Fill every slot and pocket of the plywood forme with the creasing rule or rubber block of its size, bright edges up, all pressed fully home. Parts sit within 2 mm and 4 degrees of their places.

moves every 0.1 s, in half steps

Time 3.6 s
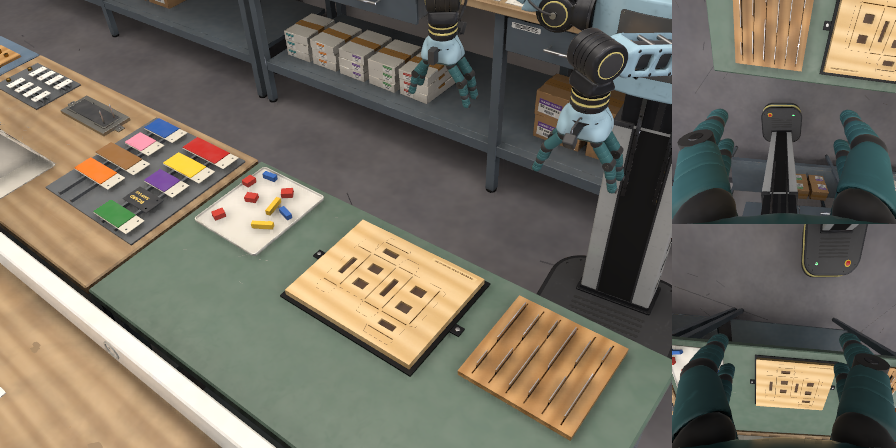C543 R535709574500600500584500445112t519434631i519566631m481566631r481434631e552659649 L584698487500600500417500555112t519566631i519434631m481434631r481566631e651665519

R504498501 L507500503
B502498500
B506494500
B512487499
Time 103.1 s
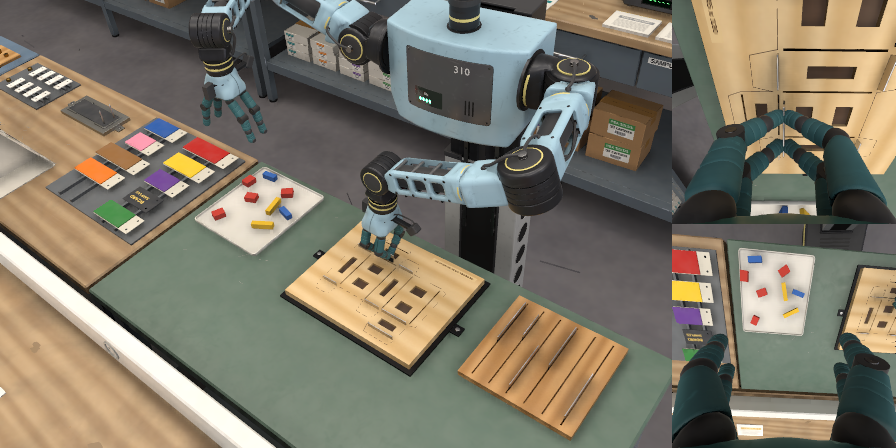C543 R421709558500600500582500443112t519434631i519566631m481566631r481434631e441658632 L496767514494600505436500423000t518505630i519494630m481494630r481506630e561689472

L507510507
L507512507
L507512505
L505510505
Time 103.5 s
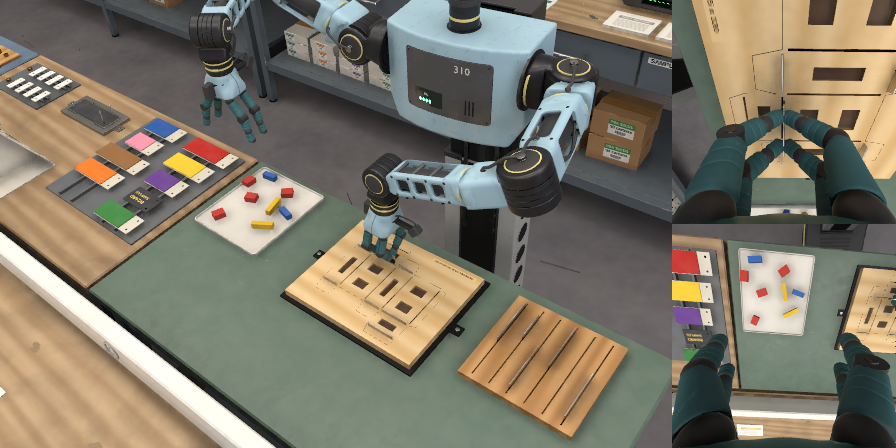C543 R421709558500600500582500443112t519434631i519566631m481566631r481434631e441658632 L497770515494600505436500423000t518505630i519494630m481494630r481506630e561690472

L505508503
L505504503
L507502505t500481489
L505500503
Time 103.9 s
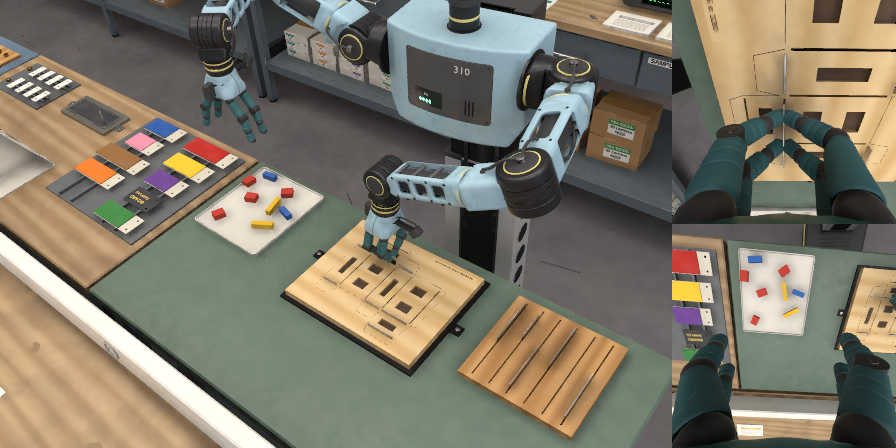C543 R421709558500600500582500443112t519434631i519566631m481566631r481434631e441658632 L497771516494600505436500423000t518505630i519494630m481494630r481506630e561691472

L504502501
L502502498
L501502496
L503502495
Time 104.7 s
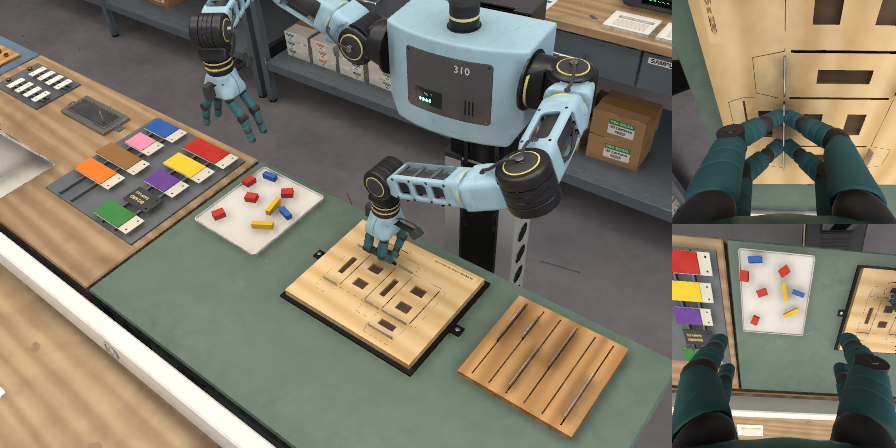C543 R421709559500600500582500443112t519434631i519566631m481566631r481434631e441658632 L498772516495600504436500423000t518506630i519494630m481494630r481505630e560691472

L502508502495500493500
L502506502
hold
hold
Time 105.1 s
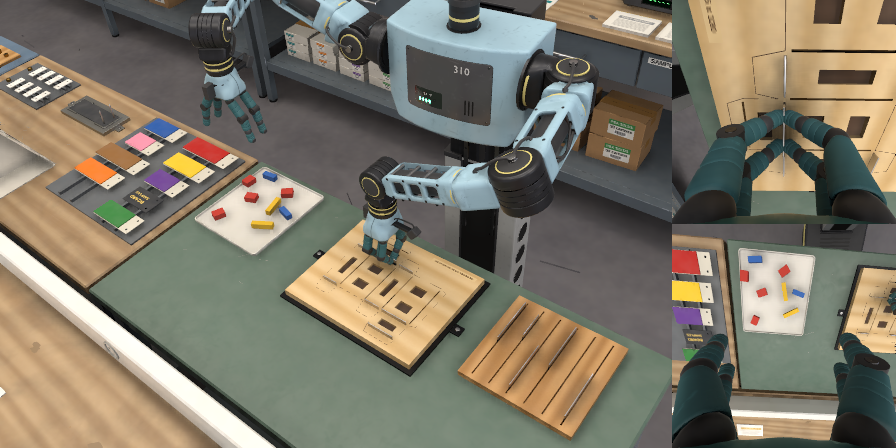C543 R421709559500600500582500443112t519434631i519566631m481566631r481434631e441658632 L497773516498600502436500423000t518506630i519494630m481494630r481506630e558692473

hold
Lt500489495i500519489m500519489r500482489
Lt500499499i500502499m500502499r500498499
Lt500502500i500498500m500498500r500502500
Lt500504500i500496500m500496500r500504500
Lt500508500i500492500m500492500r500508500
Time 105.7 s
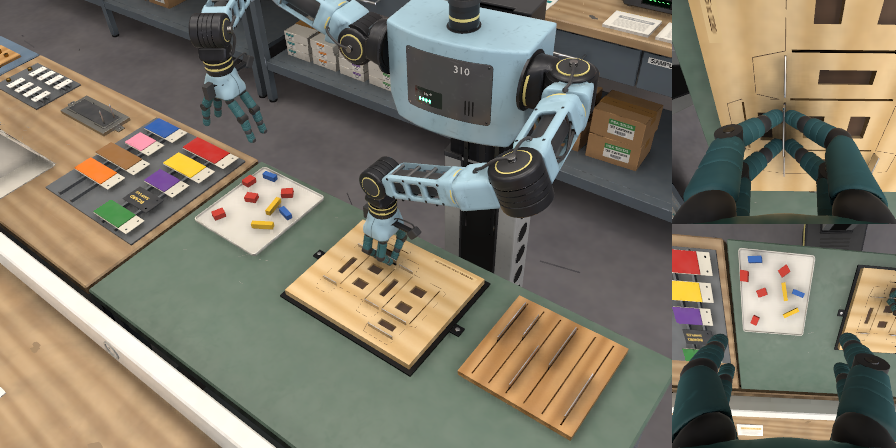C543 R421709558500600500582500443112t519434631i519566631m481566631r481434631e441658632 L498773516498600502436500423001t518508630i519491631m481491631r481508631e558692473

Lt500509501i500491500m500492500r500509500
Lt500506500i500494500m500494500r500506500
Lt500502500
hold
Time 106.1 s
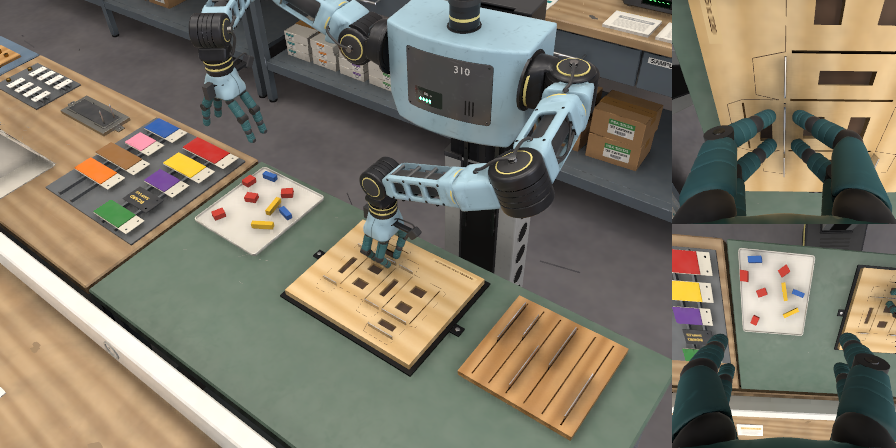C543 R421709558500600500582500443112t519434631i519566631m481566631r481434631e441658632 L498773516498600502436500423016t518516630i519484631m481484631r481516631e558692473

hold
L502484500498500498500
L497472496495500497500
L492472489492500499500
L487486482489500504500
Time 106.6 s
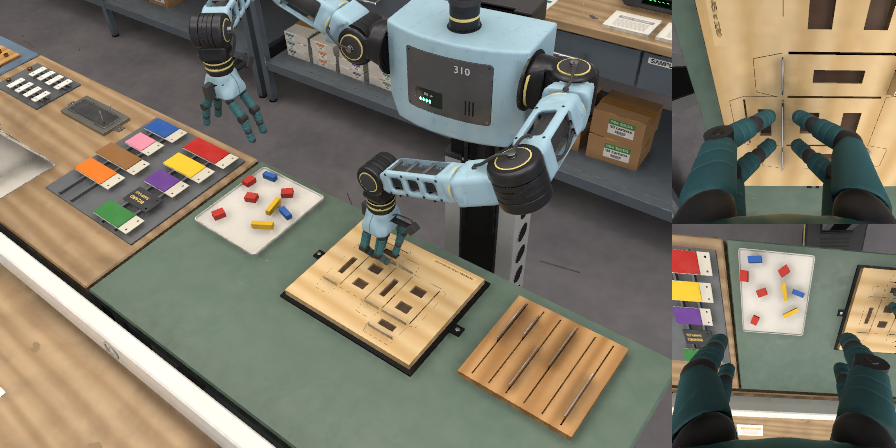C543 R421709558500600500582500443112t519434631i519566631m481566631r481434631e441658632 L497770515499600500436499423016t518516630i519484631m481484631r481516631e557690474

L487500484
L494510491
L502514498
L504516501
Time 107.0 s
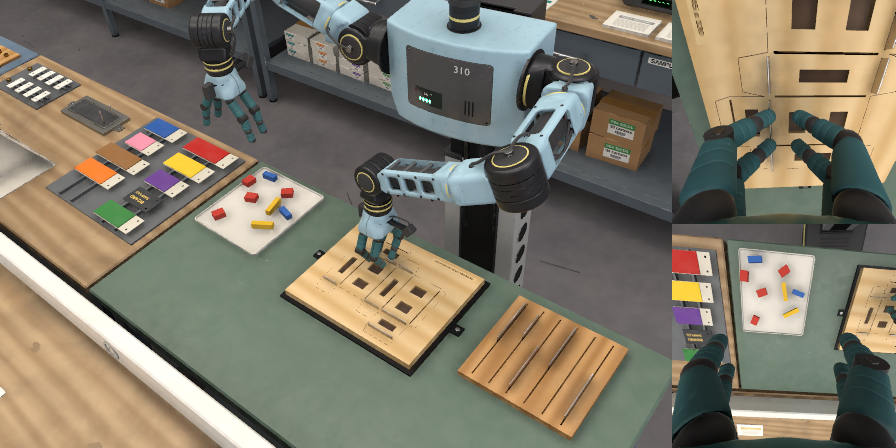C543 R421709558500600500582500443112t519434631i519566631m481566631r481434631e441658632 L495771513497600496436495423016t518516630i519484631m481484631r481516631e556690474

hold
L502506500t500500501
L502504500i500499501m500499501
hold
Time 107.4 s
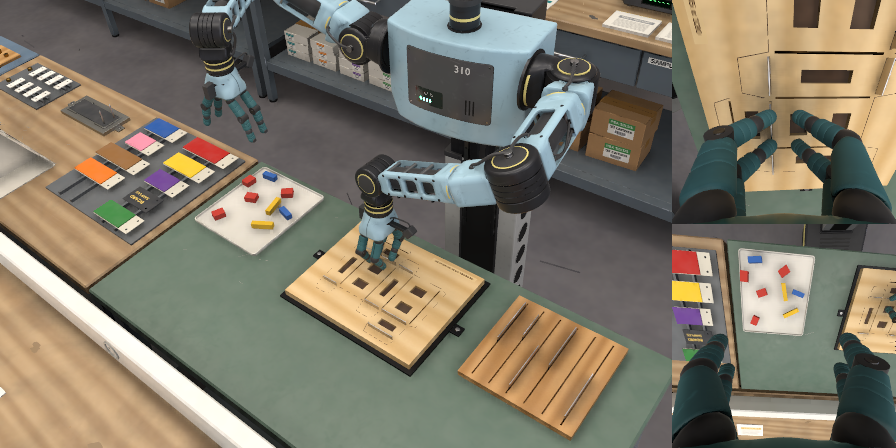C543 R421709559500600500582500443112t519434631i519566631m481566631r481434631e441658632 L495772513497600496436495423015t518516631i519485630m481485630r481516631e556690474

hold
L511490494500490502500t500499500
L522476486500478500500t500495499i500504499m500504499r500495499
L544468472500464500500t500491497i500511496m500511496r500489496
L564470458500454500500t500489496i500515494m500515494r500485494
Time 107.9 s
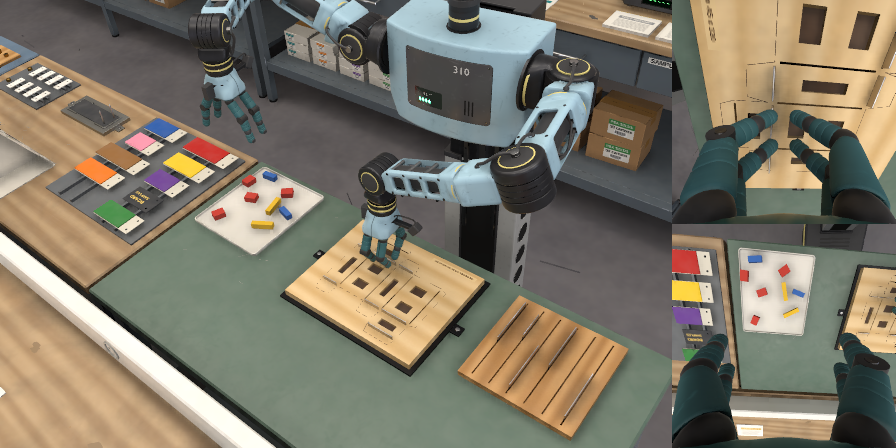C543 R421709558500600500582500443112t519434631i519566631m481566631r481434631e441658632 L498769511497600496445495417008t518512630i519488630m481488630r481512630e560688472

L584480444502446500500t500503500i500498501m500498501r500502501e583476467
L598490436502444498500t500506502e603482465
L605498430502444498500e613486472
L607500430502444498500
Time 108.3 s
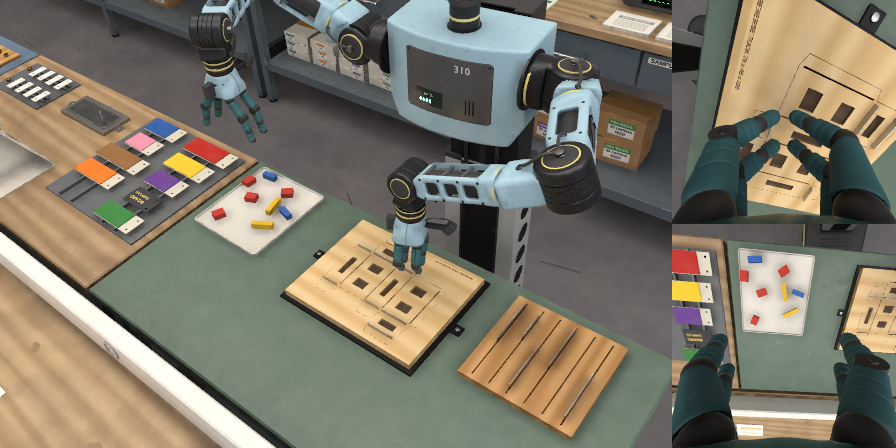C543 R421709558500600500582500443112t519434631i519566631m481566631r481434631e441658633 L513766500498600496475496403010t518513631i519487630m481487630r481513630e577685466

L607500430502442498500
L607500430502442498500
L607500430502442500500
L607500430502444500500
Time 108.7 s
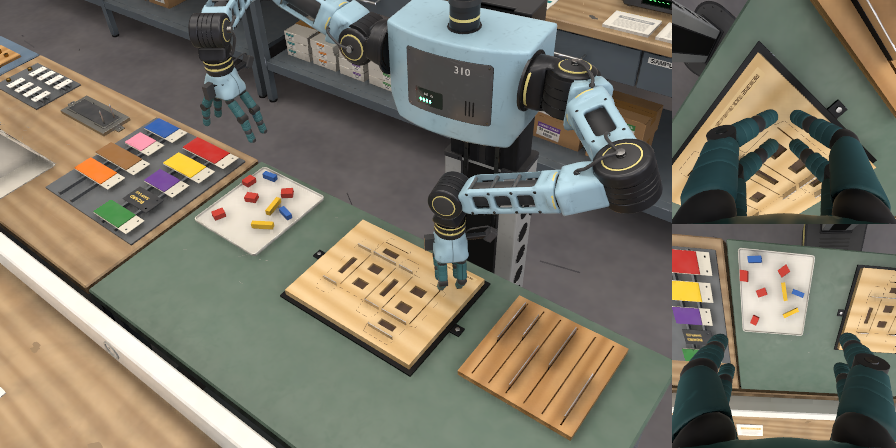C543 R421709558500600500582500443112t519434631i519566631m481566631r481434631e441659633 L532766487499600497509497400012t518514631i519486631m481486631r481514631e600685465

L607500430502444500500
L607500428502444498500
L607500428502442498500
L605500430502442498500
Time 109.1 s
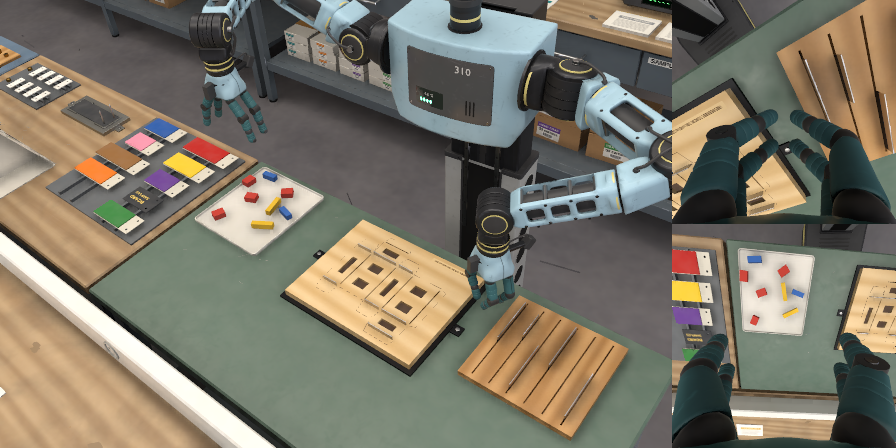C543 R421709558500600500582500443112t519434631i519566631m481566631r481434631e441658632 L550766475500600499542499409012t518514631i519486631m481486631r481514631e623687472

L595502440502442500500
L581502451502444500500
L558506463500452500500
L538508475500462498500
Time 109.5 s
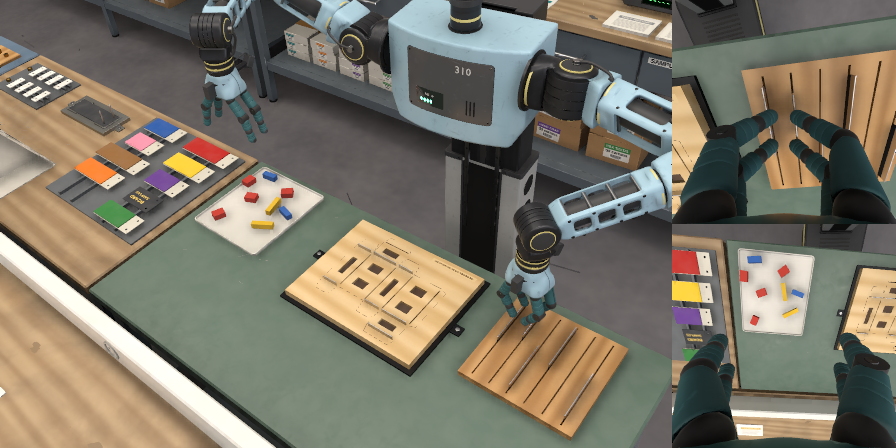C543 R422708558500600500582500443112t519434631i519566631m481566631r481434631e441658632 L564767465499600500570501429012t518514631i519486631m481486631r481514631e636689481

L520508488500478498500
hold
hold
hold
hold
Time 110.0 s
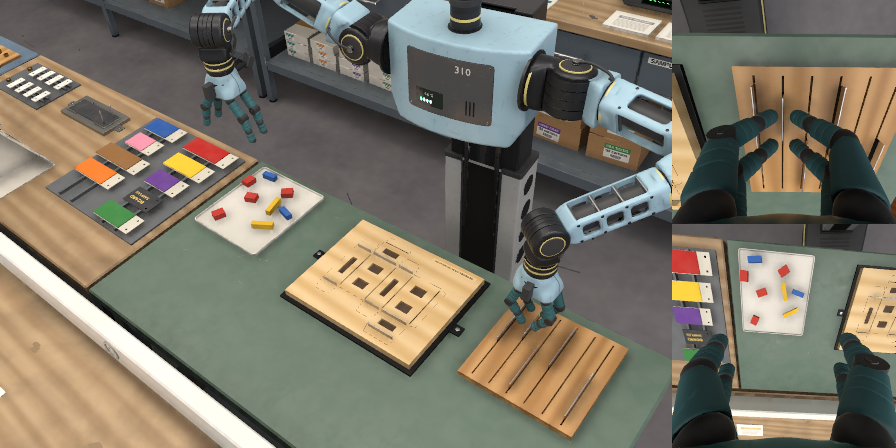C543 R421709558500600500582500443112t519434631i519566631m481566631r481434631e441658632 L567768463500600500577500436012t518514631i519486631m481486631r481514631e637689482

hold
L498498502
hold
hold
hold
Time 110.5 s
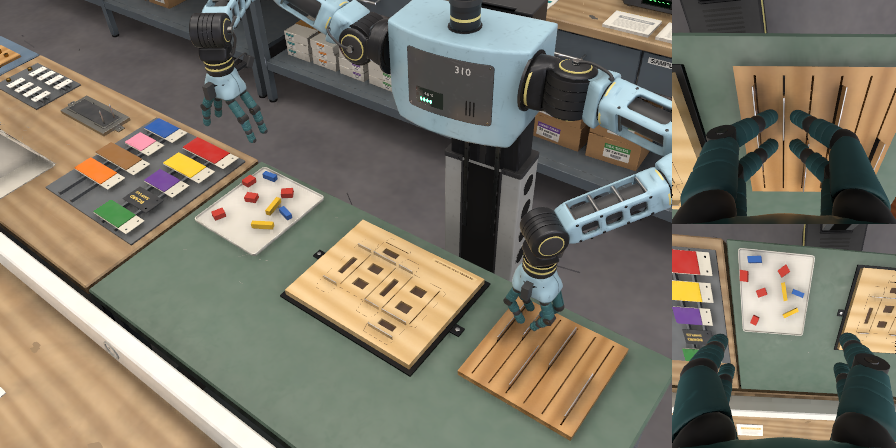C543 R421709558500600500582500443112t519434631i519566631m481566631r481434631e441658632 L566768464500600500577500436012t518514631i519486631m481486631r481514631e637689482

L502514502
L503528504
L503536504
L503534504
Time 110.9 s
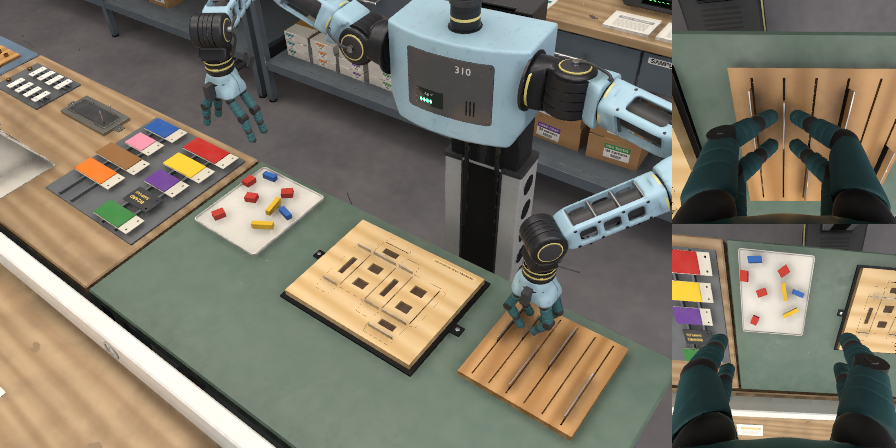C543 R422709558500600500582500443112t519434631i519566631m481566631r481434631e441658632 L567772464500600500577500436012t518514631i519486631m481486631r481514631e636690481

L502522502
hold
L500502502
hold
Lt500495500i500504500m500504500r500496500
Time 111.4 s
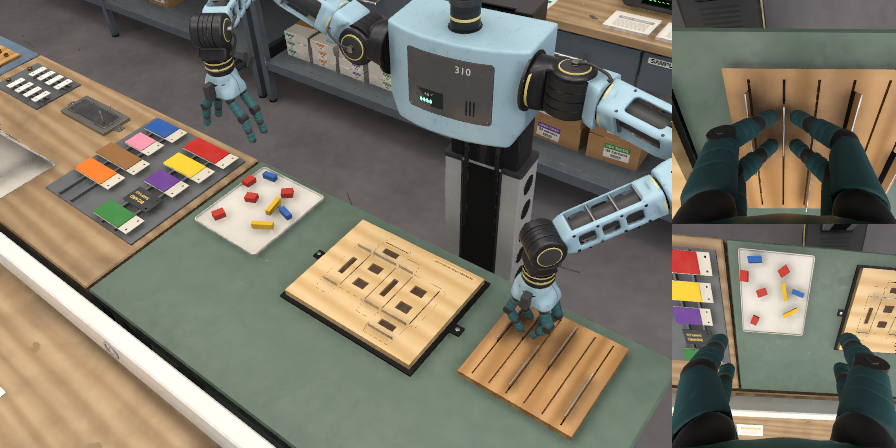C543 R422709558500600500582500443112t519434631i519566631m481566631r481434631e441658632 L567774464500600500577500436012t518514631i519486631m481486631r481514631e635690481

hold
Li500504500m500504500r500496500
Lt500495500i500504500m500504500r500496500
Lt500495500i500504500m500504500r500496500
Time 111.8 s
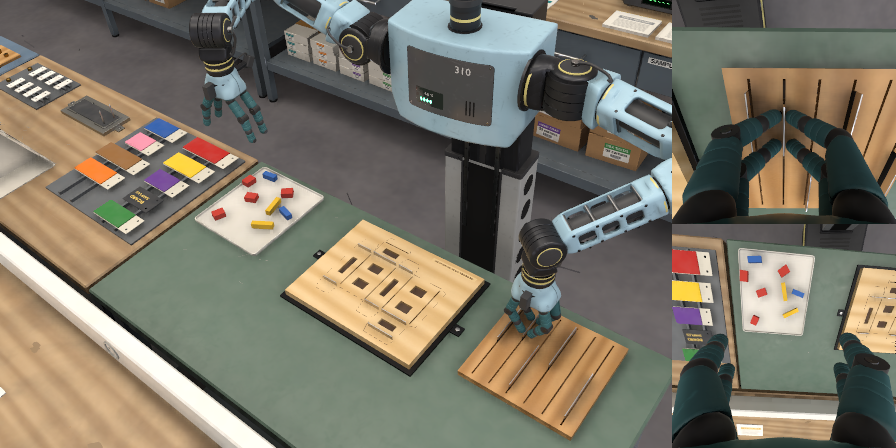C543 R421709558500600500582500443112t519434631i519566631m481566631r481434631e441658632 L567774464500600500577500436002t518508631i519490631m481490631r481510631e635690481

Li500504500m500504500r500496500
Lt501500500i500499500m500502500r500496500
Lt500495497i500508497m500507497r500494497
Lt500486492i500521488m500520488r500481489
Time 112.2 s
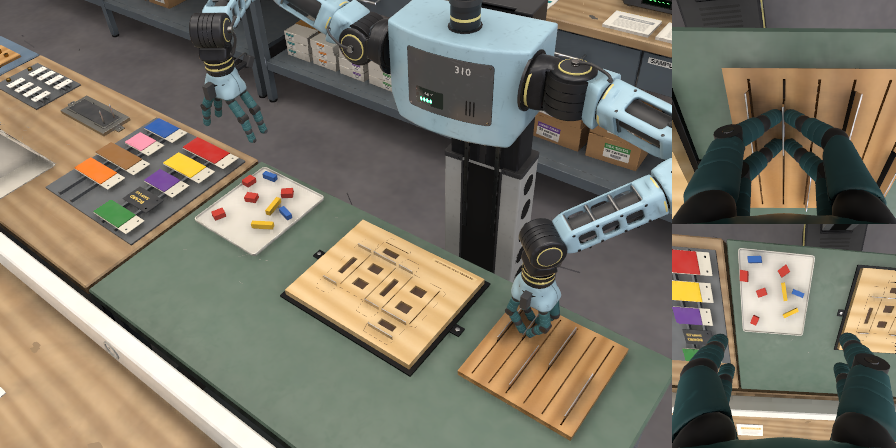C543 R422709558500600500582500443112t519434631i519566631m481566631r481434631e441658632 L567774464500600500577500436000t519507631i519491631m481492631r481507631e635690481

Lt500478487i500532479m500531479r500471480
Lt500478486i500533477m500532477r500470478
Lm500531478
L500490502t500479487
L500476502r500471479
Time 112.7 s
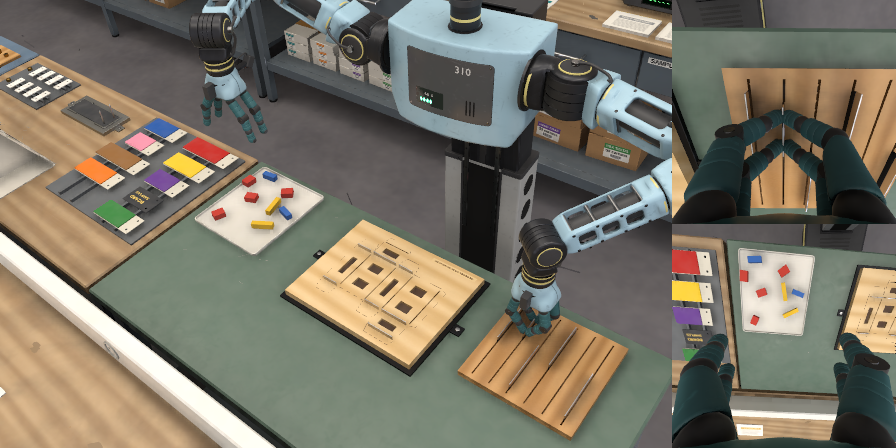C543 R422709558500600500582500443112t519434631i519566631m481566631r481434631e441658632 L567774464500600500577500436000t518505630i519493630m481494630r481505630e636690481

L497462505500506500500
L490456512500514500500
L476462527498528502500e492488491
L457470542498542502500e476486478
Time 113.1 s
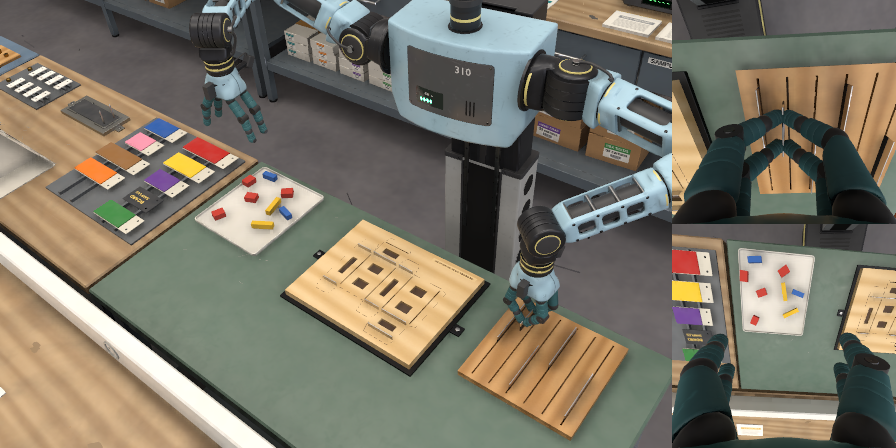C543 R422708558500600500582500443112t519434631i519566631m481566631r481434631e441658632 L565767466500600500571500430000t518504630i519493630m481494630r481505630e636689481

L438480560498550502500e455486465
L422490573498554502500e433484453
L413496583498556502500
L410498585498556502500
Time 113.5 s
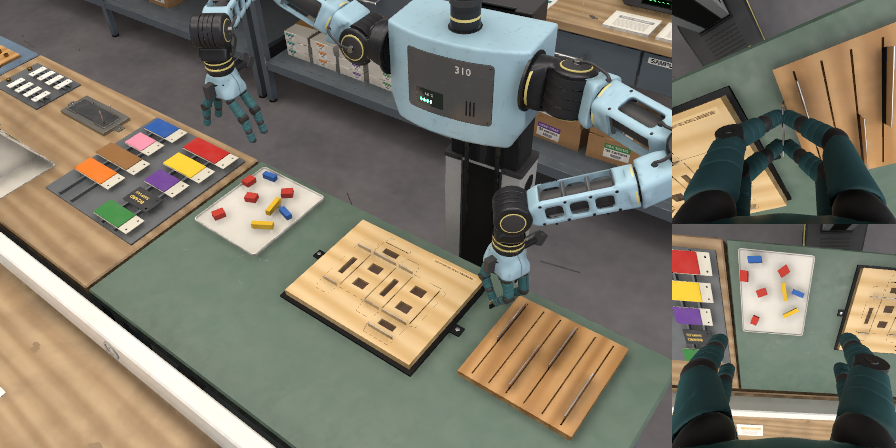C543 R422709558500600500582500443112t519434631i519566631m481566631r481434631e441658632 L552765477498600499546499411000t518504630i519493630m481494630r481505630e626686474

L410498587501556504500
L410498587501556504500
L410500587501558504500e372496468
L408500588501558504500e368496477
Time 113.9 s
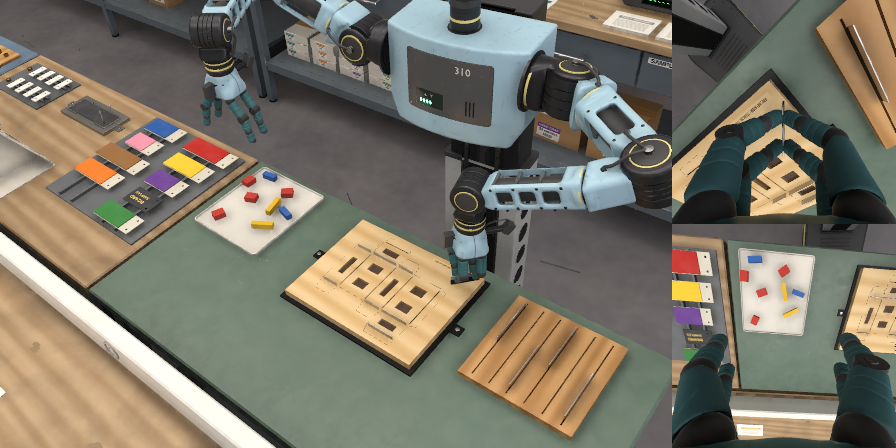C543 R421709558500600500582500443112t519434631i519566631m481566631r481434631e441658632 L538765490497600499517499402000t518504630i519493630m481494630r481505630e605685466

L408500588503556506500e370496489
L408498588503556506500
L408498588503556506500
L408498588501556506500
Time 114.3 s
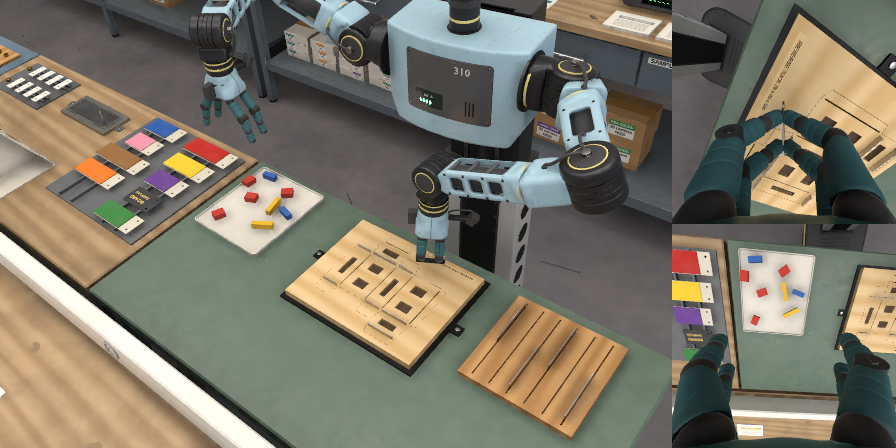C543 R421709558500600500582500443112t519434631i519566631m481566631r481434631e441659632 L520765507496600501478500402000t518504630i519493630m481494630r481505630e581685465

L415500582503556506500
L427498570503556506500
L444502553503552504500
L462510535501544504500
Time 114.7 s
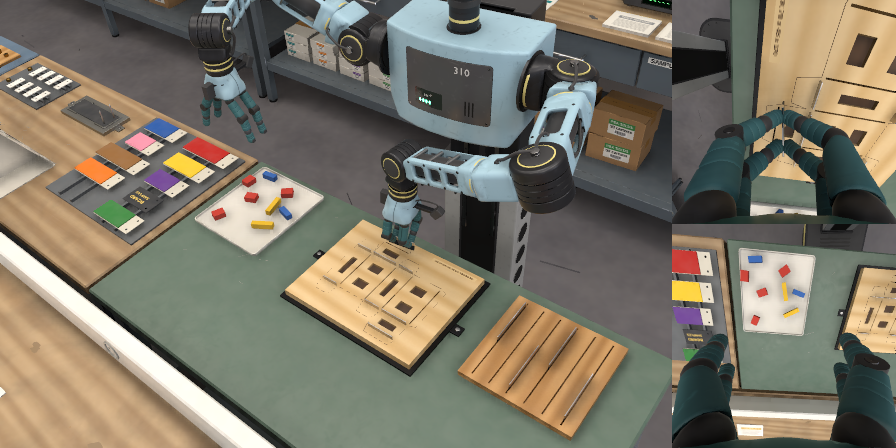C543 R421709559500600500582500443112t519434631i519566631m481566631r481434631e441659632 L506765520495600504447500415000t518504630i519493630m481494630r481505630e564687470

L480514522501530504500
L492510512
L499504504
L502500500500502502500t500480488i500532476
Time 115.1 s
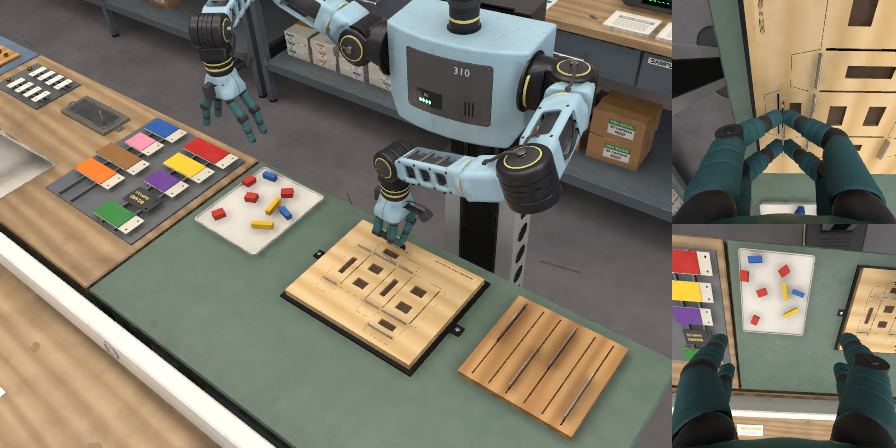C543 R421709558500600500582500443112t519434631i519566631m481566631r481434631e441659632 L503767523494600505436500423000t518504630i519493630m481494630r481505630e560688472

hold
hold
hold
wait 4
L504502501
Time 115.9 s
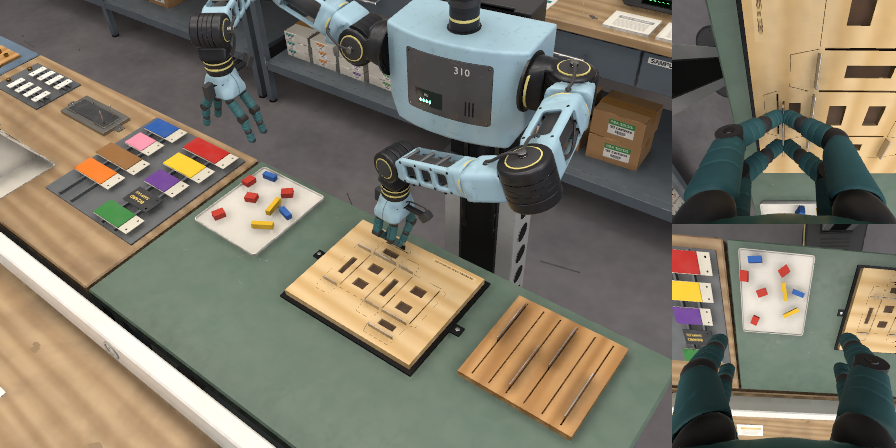C543 R421709558500600500582500443112t519434631i519566631m481566631r481434631e441659632 L503767523494600505436500423000t518505630i519493630m481494630r481505630e561689472

L507506503
L507508505
L507510507500502500500
L507510507
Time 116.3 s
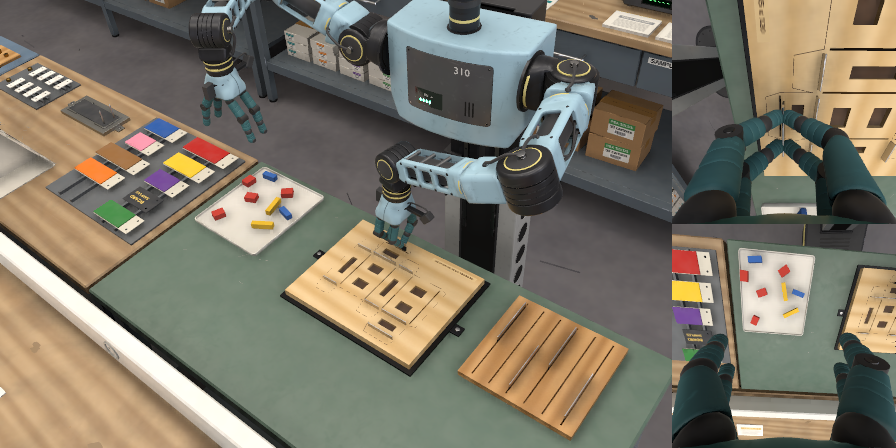C543 R421709558500600500582500443112t519434631i519566631m481566631r481434631e441659632 L504769524494600505435500424000t518505630i519493630m481494630r481505630e561689472

L507512507
L505510503500502500500
L505508503m500532477
L505504503
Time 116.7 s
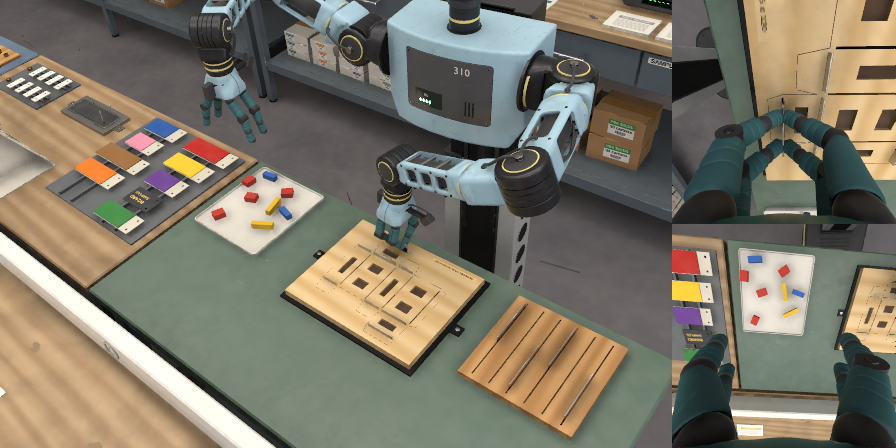C543 R421709558500600500582500443112t519434631i519566631m481566631r481434631e441659632 L504770524494600505434500425000t518505630i519493630m481494630r481505630e560690472

L507502505
L507502503
L504502499
L503502495
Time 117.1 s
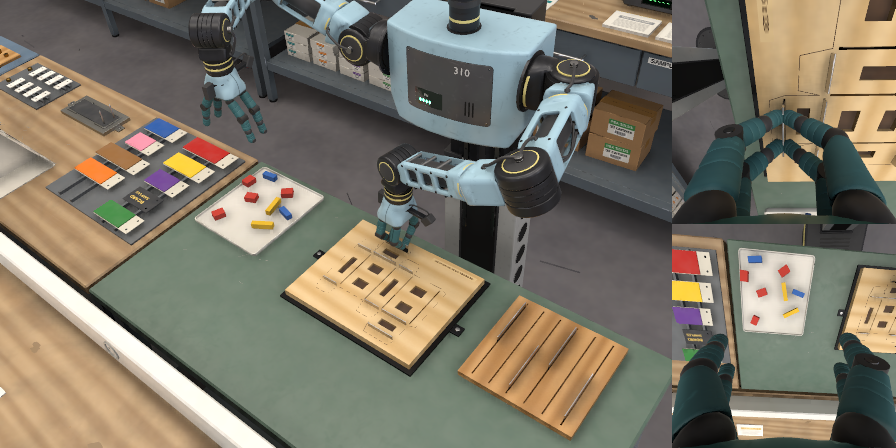C543 R421709558500600500582500443112t519434631i519566631m481566631r481434631e441659632 L505771525494600505434500425000t518505630i519493630m481494630r481505630e560690472

hold
L504502497
L504502499e494492503
L504504499498500498500e492492503
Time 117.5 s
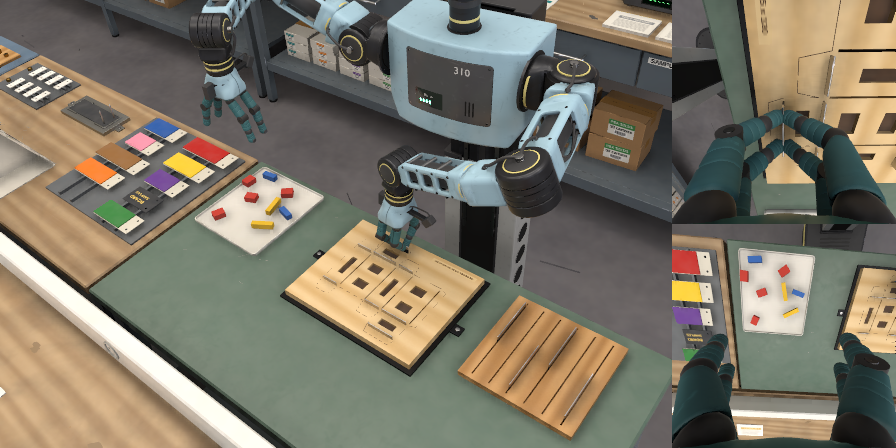C543 R421709558500600500582500443112t519434631i519566631m481566631r481434631e441659632 L505771524494600505434500425000t518505630i519493630m481494630r481505630e560690472

L502504502495500497500e487496506
L500508502495500493500
L500508502495500493500
hold
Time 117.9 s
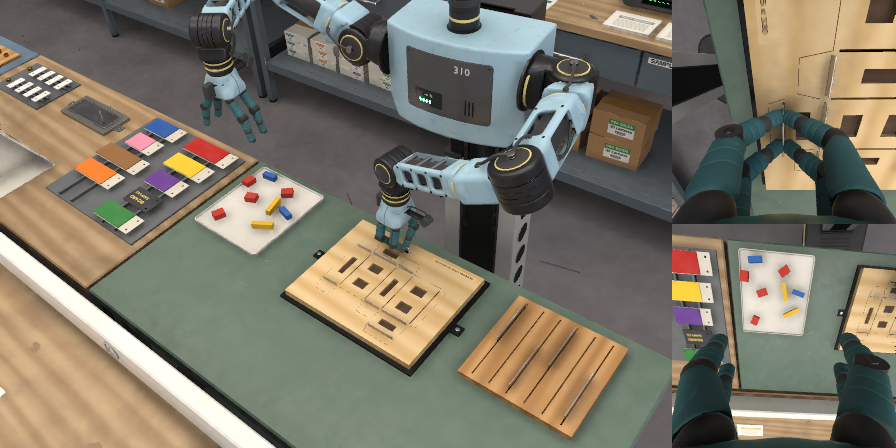C543 R421709558500600500582500443112t519434631i519566631m481566631r481434631e441658632 L505773524498600502434500424000t518505630i519493630m481494630r481505630e558690473

L502502502
hold
Lt500481489m501532477
hold
Lt500487493i500523486m500522486r500480488
Lt500497499i500506498m500506498r500495498
Lt500501500i500498500m500498500r500502500
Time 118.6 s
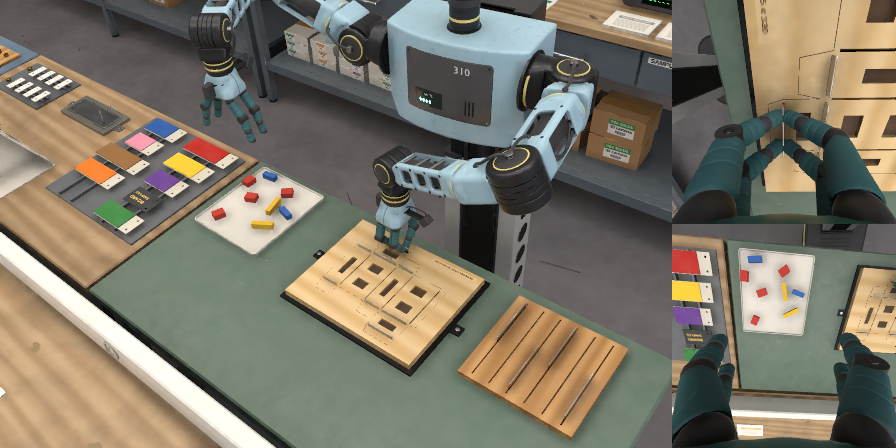C543 R421709558500600500582500443112t519434631i519566631m481566631r481434631e441658632 L505773524498600502434500424000t518505630i519493630m481493630r481506630e557690474

Lt500503500i500496500m500496500r500503500
Lt500507500i500494500m500493500r500506500
Lt500510500i500492500m500492500r500509500
Li500495500m500494500r500507500
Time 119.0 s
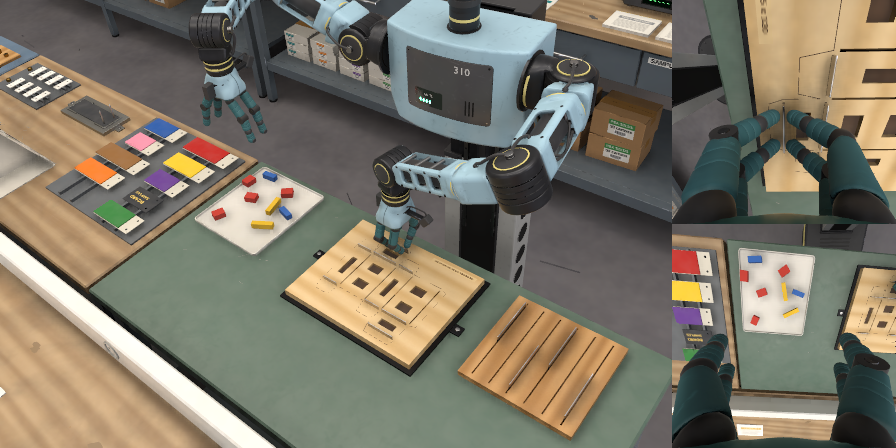C543 R421709558500600500582500443112t519434631i519566631m481566631r481434631e441658632 L505773524498600502434500424009t518512630i519487631m481487631r481512630e557690474

Lt500504500r500504500
Lm500499500r500502500
Lt500500501r500501501
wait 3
L502484500498498498500
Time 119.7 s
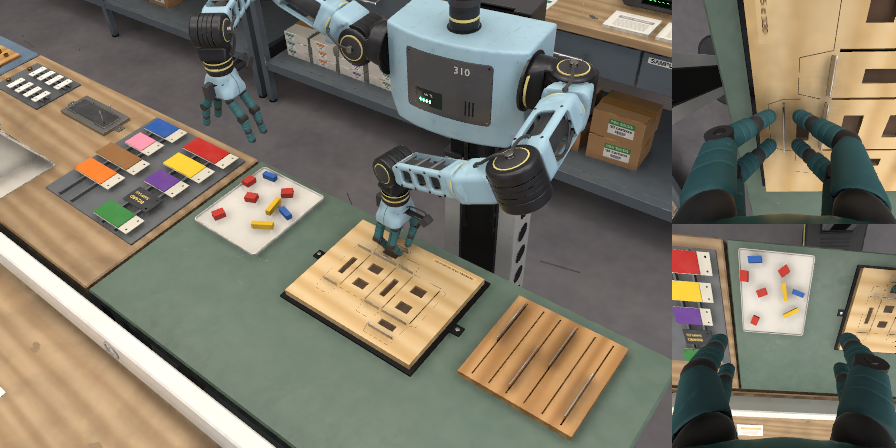C543 R421709558500600500582500443112t519434631i519566631m481566631r481434631e441658632 L505773524498600502434500424016t518516631i519484631m481484631r481516631e557690474

L500472498496496499500
L492472489492496501500
L487486482491498504500
L487502482
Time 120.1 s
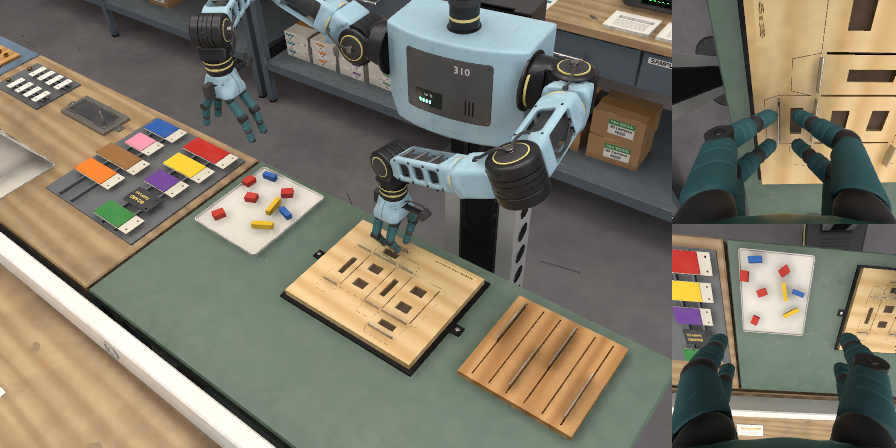C543 R421709558500600500582500443112t519434631i519566631m481566631r481434631e441658632 L504769523498600499436498423016t518516631i519484631m481484631r481516631e556688474

L494510491496500503500
L502516498
L504514499
L504510501
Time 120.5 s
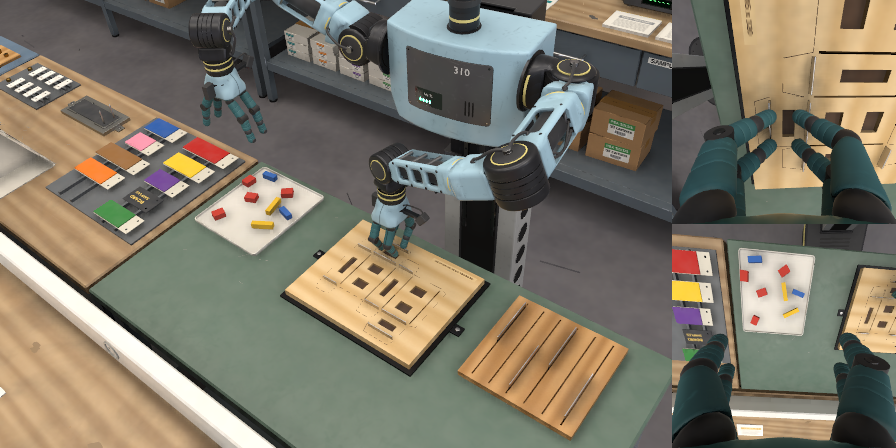C543 R421709558500600500582500443112t519434631i519566631m481566631r481434631e441658632 L502771521497600496436495423016t518516631i519485630m481484630r481516631e556689474

Li500499501m500499501
L502506500
Li500497502
hold
L504504497t500499499i500498501r500499499
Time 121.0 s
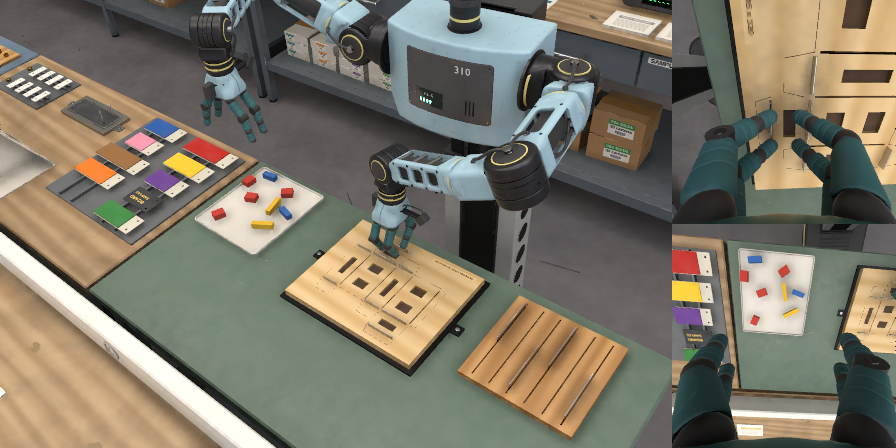C543 R421709559500600500582500443112t519434631i519566631m481566631r481434631e441658632 L502771522497600497436495423015t518516631i519486630m481485630r481516631e556689474

L508492490498508500500t500495498i500504499m500504499r500493498
L518480478500516500500t500491497i500510497m500510497r500488496
L535470459500526500500t500488496i500516493m500516493r500483493
L553470442500534500500i500514494m500514494r500486494
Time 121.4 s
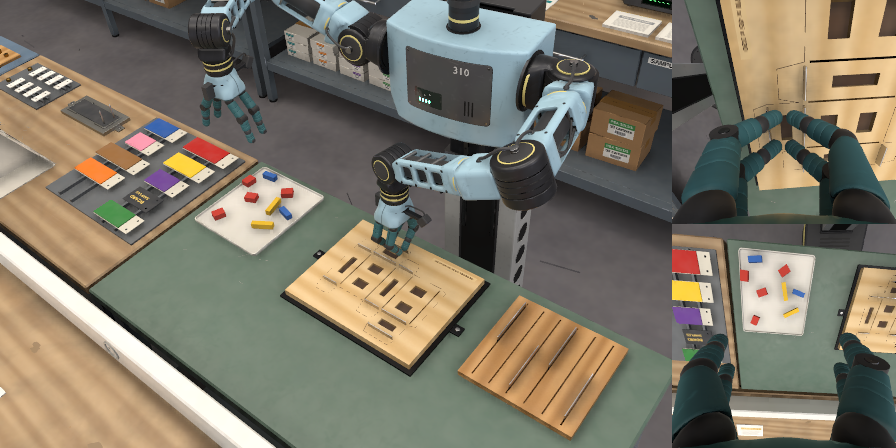C543 R421709558500600500582500443112t519434631i519566631m481566631r481434631e441658632 L504769518497600497430495429000t518508628i519493628m481493628r481507628e560687472

L567480423500540500500t500506503i500492503m500493503r500508503
L577490409502542500500i500491504
L582498400502542498500e617482475
L585500397500542498500e621482484
